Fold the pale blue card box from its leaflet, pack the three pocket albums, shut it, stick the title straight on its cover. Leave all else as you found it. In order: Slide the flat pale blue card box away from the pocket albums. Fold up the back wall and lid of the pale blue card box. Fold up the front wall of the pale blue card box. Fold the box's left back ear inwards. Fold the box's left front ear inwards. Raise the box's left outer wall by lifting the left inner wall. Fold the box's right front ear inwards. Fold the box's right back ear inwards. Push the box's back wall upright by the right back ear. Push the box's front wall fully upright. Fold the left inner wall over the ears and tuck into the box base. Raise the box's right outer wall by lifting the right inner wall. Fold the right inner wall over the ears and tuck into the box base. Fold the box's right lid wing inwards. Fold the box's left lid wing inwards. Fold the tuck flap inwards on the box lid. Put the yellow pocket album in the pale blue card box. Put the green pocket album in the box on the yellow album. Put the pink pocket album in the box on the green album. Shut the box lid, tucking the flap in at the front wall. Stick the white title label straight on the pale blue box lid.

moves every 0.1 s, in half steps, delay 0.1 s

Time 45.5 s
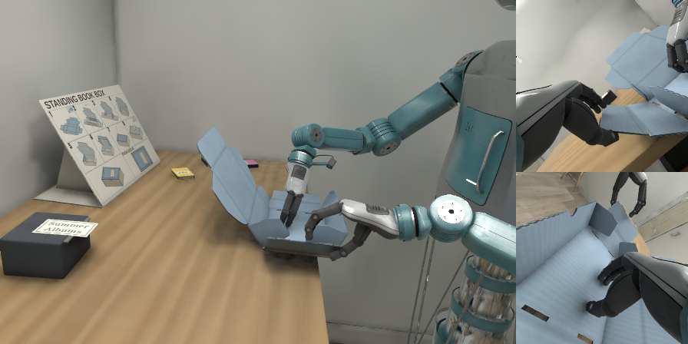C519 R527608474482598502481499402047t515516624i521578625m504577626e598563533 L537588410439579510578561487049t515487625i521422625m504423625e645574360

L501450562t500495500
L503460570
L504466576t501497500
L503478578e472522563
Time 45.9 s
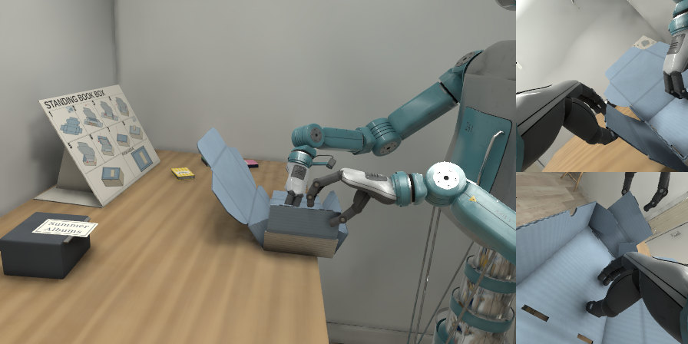C519 R527608474482598502481499402047t515516624i521578625m504577626e598563533 L538578424439579510578561487046t514483625i521422625m504423625e638578367

Ri502500501 L504488580e477520566
Rt502501500 L504502573
L503512563
L499512523t502500500
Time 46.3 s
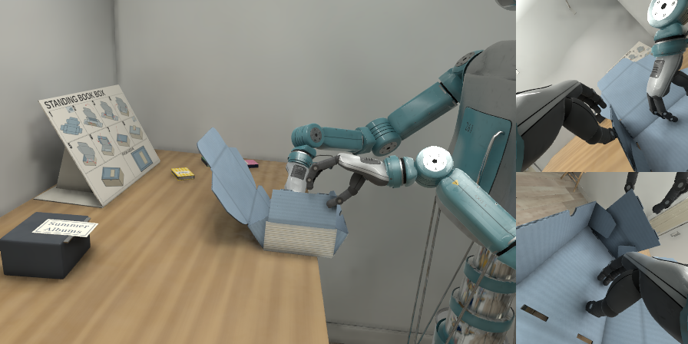C519 R527608474482598502481498402047t515516624i521577626m504577626e598563533 L540576440439579510578561486045t514482625i521422625m504423625e634582381

Rt501501500 L496502476
Ri501500500 L494498442t502501500
L493498429t502502500
L493506429t501502500
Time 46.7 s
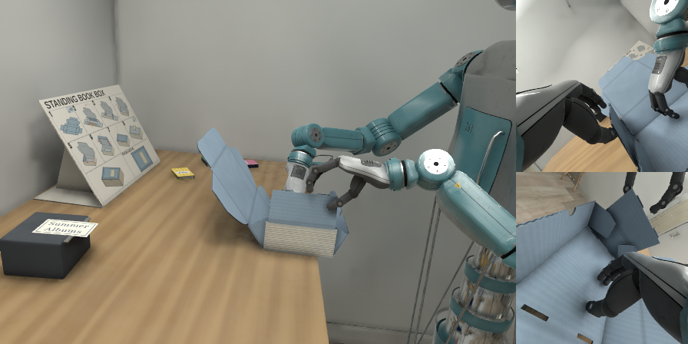C519 R527608474482598501481498402047t515516624i522578626m504577626e598563533 L539576434439579510578561486045t515482624i521422625m504423625e635582379

L492518431t501502500
L492528434e522476438
L495534433t500502500
L512530439499502494500t499501500
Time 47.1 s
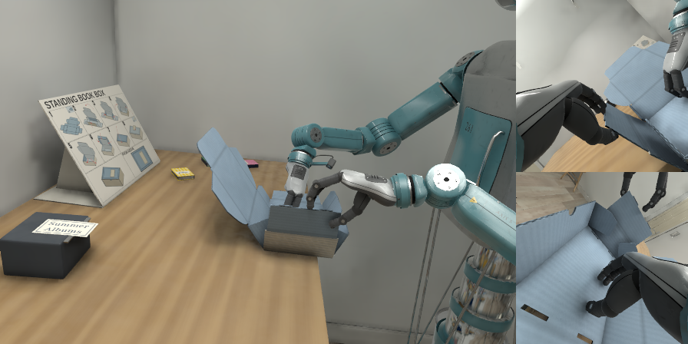C519 R527608474482598502481498402047t515516624i521578625m504577626e598563533 L538580419439579511578562486047t516484624i521422625m504423625e638577366

L534522446497506486500t499500500
Ri500501500 L544514457496506481500
L545508467496506481500
L530504483
